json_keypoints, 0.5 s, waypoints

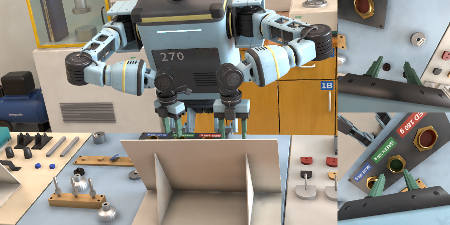R 335 -12 65, -4 1 -100, 49 87 -1, 50. L 447 230 111, 0 -1 -100, 0 100 -1, 58. Base. Camera 1873 500 862, -87 -29 -41, -27 96 -12
{"right": {"points": [339.3, -13.6, 184.7, 317.9, -42.7, 65.0, 352.1, 18.3, 64.5]}, "left": {"points": [446.5, 231.1, 230.6, 446.7, 268.9, 110.3, 446.6, 191.0, 111.0]}, "base": [0.0, 0.0, 0.000]}

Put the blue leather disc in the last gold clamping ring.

{"right": {"points": [392.9, -130.8, 188.3, 350.5, -122.5, 71.5, 410.1, -92.1, 71.2]}, "left": {"points": [446.8, 230.4, 230.3, 447.0, 268.4, 110.0, 446.9, 190.5, 110.6]}}
